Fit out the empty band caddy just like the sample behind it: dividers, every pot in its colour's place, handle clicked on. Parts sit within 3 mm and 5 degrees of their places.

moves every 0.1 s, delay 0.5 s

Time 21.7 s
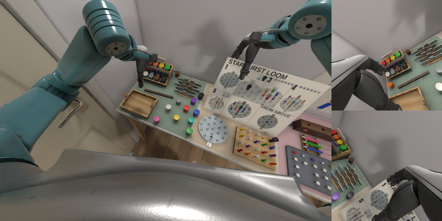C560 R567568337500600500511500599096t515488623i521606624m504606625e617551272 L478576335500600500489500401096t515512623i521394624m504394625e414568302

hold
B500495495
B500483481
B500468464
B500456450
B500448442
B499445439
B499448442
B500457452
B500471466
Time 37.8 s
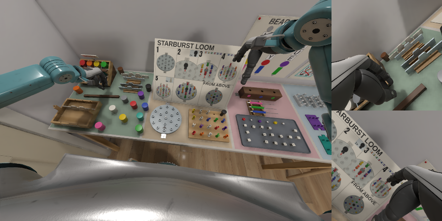C560 R566568331500600500511500599096t515488623i521606624m504606625e612562272 L419612356502600502491502400012t515467624i521439626m504440625e376557273

L526505535500501501500
L519508526
L510510515
L503507507
hold
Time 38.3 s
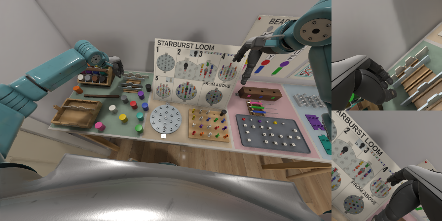C560 R566568331500600500511500599096t515488623i521606624m504606625e612562272 L436613378501600500490500401012t515467624i521439626m504440625e397564293

L500501500500500500500
hold
L500501500
L501506501
L501511501
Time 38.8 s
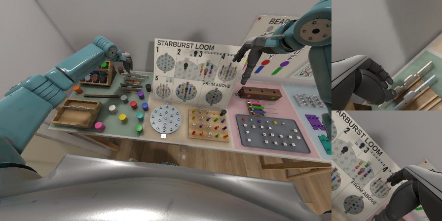C560 R566568331500600500511500599096t515488623i521606624m504606625e612562272 L443616388500600500489500401012t515467624i521439626m504440625e407565299

L501514501
L500512501t500497500i500504500m500503500
L500508500t500494500i500506500m500505500
L500504500i500507500m500505500
Lt500495500i500507499m500505500
Lt500495500m500505500
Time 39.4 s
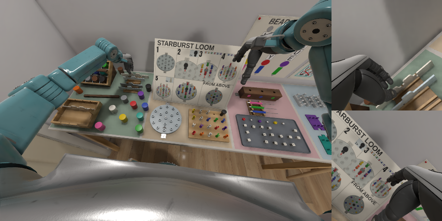C560 R566568331500600500511500599096t515488623i521606624m504606625e612562272 L443620388500600499489499401012t515467624i521439626m504440625e408566299

Lt500497499m500500499
Lt501493497i499505498m500500499
L500499500t501490496i499507497m500502498
L500491499t501493497i499505498m500502499
L499479499t501495498e492490501
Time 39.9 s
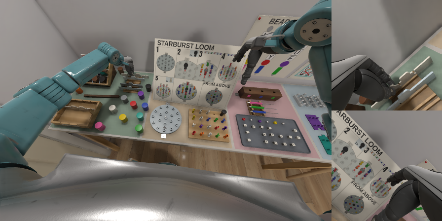C560 R566568331500600500511500599096t515488623i521606624m504606625e612562272 L444623388500600500489500401001t515462625i522446626m504446626e409567299

L496465497t500496499i500504499m501501500e486484500
L491455494t500496499m501500500
L485452489t500497499i500503499
L479455484500500500500
L472461478501500500500i499502499
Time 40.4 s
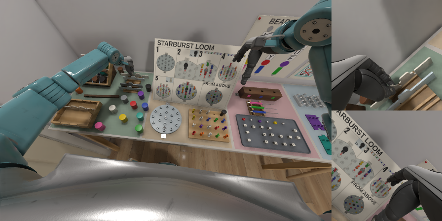C560 R566568331500600500511500599096t515488623i521606624m504606625e612562272 L444620388500600500489500401000t515461624i521447626m504446625e407565299

L466468474t501497499
L461476470500500499500
L458483468500500499500
L457490466501500500500
L458494464
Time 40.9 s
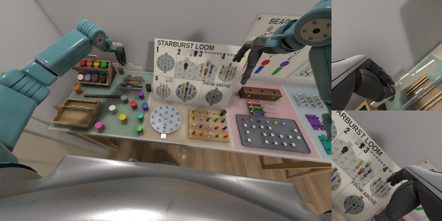C560 R566568331500600500511500599096t515488623i521606624m504606625e612562272 L436597382500600501489501401000t515461624i521447626m505445625e394557294

L462497459
L465499456500500499500i500502500
L467500455
L468502455500500500500i500502499
L469505456500500500500t501498500
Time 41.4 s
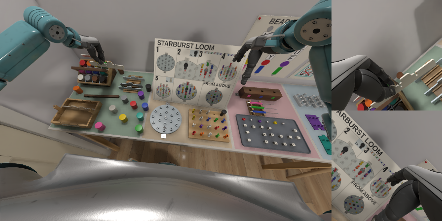C560 R566568331500600500511500599096t515488623i521606624m504606625e612562272 L415587365500600503489503401000t515461624i521447626m505445625e375549274

L470508457e498460455
L471512459501500499500e502468459
L472516461
L475523465
L479529469
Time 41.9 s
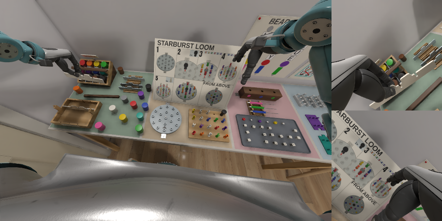C560 R566568331500600500511500599096t515488623i521606624m504606625e612562272 L396587341500600504489504401000t515461624i521447626m505445625e365529246

L483534476
L487537483
L493534490
L498526496
L500514499
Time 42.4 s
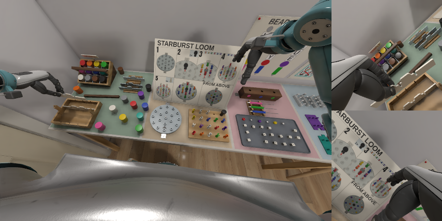C560 R566568331500600500511500599096t515488623i521606624m504606625e612562272 L382596321501600506489506401001t515462625i521447626m505445625e367516231

hold
hold
hold
L500500501500499501500
L499501501498498501500
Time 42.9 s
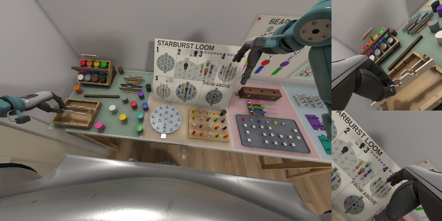C560 R566568331500600500511500599096t515488623i521606624m504606625e612562272 L378612314501600505489505401001t515462625i521447626m505445625e365521232

L500502501497497501500
L500502501497496501500
L500502501498497501500
L500503500499499501500
L500503500500500501500
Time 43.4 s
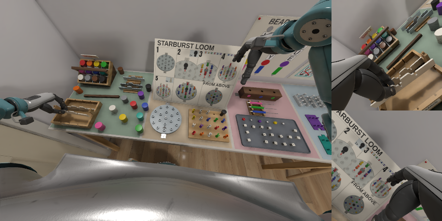C560 R566568331500600500511500599096t515488623i521606624m504606625e612562272 L377613314500600505490505401001t515462625i521447626m505445625e365522232

L500503500
L500504500
L500504500
L501503500
L502503500
